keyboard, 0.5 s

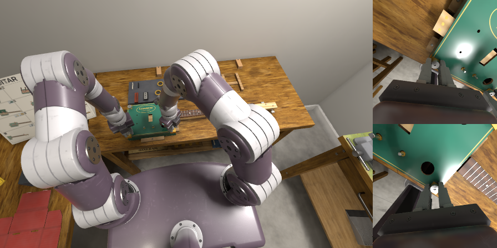R -71 720 370, 0 100 0, 58 0 82, 21. L -284 719 341, 0 100 -1, 88 0 48, 21. Base. Camera 788, 0 88 48, 100 0 0

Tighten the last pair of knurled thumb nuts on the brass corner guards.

R> d1 q4 z15 L> q5 z15
